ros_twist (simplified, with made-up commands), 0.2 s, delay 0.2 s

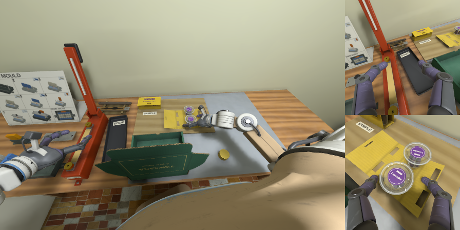R 436 -317 37, 68 18 -71, 25 -97 0, 99, tips 0 -64 146, 0 52 147. L 440 206 213, 76 -43 -49, -55 -82 -13, 70, tips 0 43 147, 0 -43 147. Base. Camera 89 -31 596, 59 -26 -76, -40 -91 0

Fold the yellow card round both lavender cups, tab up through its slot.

right_twist: {linear: {x: -0.013, y: -0.002, z: 0.013}, angular: {x: 0.00, y: 0.00, z: 0.00}}
right_gripper: {position: 0.096}
right_thumb: {thumb_x: 0.000, thumb_y: 0.000, thumb_z: 0.000}
right_index: {index_x: 0.000, index_y: 0.000, index_z: 0.000}
left_twist: {linear: {x: 0.000, y: 0.000, z: 0.000}, angular: {x: 0.00, y: 0.00, z: 0.00}}
left_gripper: {position: 0.070}
left_thumb: {thumb_x: 0.000, thumb_y: 0.000, thumb_z: 0.000}
left_index: {index_x: 0.000, index_y: 0.000, index_z: 0.000}
cmd_vel: {linear: {x: 0.000, y: 0.000}, angular: {z: 0.00}}
